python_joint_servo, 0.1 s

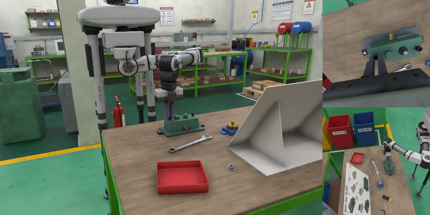R joints -80 96 85 130 82 90 -50, 595 94 77, 0 0 -100, 0 100 0, 10. Torso joints 625. Base. Camera 1435 -237 414, -90 31 -31, 34 94 -3
arm.servo_j([-1.397, 1.668, 1.482, 2.264, 1.440, 1.579, -0.870])
arm.gripper.move(0.010)
torso.move(0.625)
base.move(0.000, 0.000, 0.000)

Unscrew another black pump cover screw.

arm.servo_j([-1.400, 1.705, 1.498, 2.269, 1.428, 1.546, -1.399])
arm.gripper.move(0.000)
